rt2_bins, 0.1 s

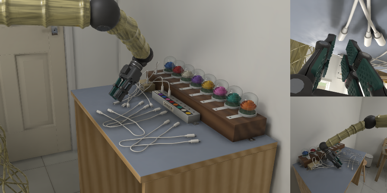R 673 41 44, -62 -35 -70, 49 -87 0, 22. Base. Camera 460 -1414 591, 22 91 -35, 97 -23 1

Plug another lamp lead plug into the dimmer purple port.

0 128 128 125 128 129 127 205 128 128 128
